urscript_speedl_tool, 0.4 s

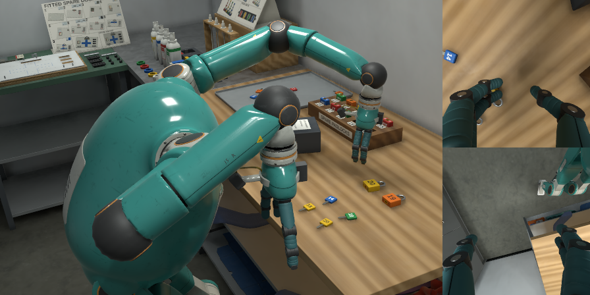R 60 564 782, 0 100 0, -15 0 99, 126, tips 0 -75 146, 12 74 147, -12 74 147. L 347 745 1392, -8 100 1, 43 2 90, 45, tips 0 32 145, 12 -30 147, -12 -31 147. Base. Camera 818, -3 45 89, 100 8 0

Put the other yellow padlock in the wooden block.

speedl(in_tool([0.000, 0.000, 0.000, 0.00, 0.00, 0.00]), a=5) # right
rq_move(0) # right
set_thumb([0.000, 0.000, 0.000]) # right
set_index([0.000, 0.000, 0.000]) # right
set_middle([0.000, 0.000, 0.000]) # right
speedl(in_tool([-0.059, -0.146, 0.051, 0.19, 0.24, -0.84]), a=5) # left
rq_move(164) # left
set_thumb([0.000, 0.000, 0.000]) # left
set_index([0.000, 0.000, 0.000]) # left
set_middle([0.000, 0.000, 0.000]) # left
set_base([0.000, 0.000, 0.000])
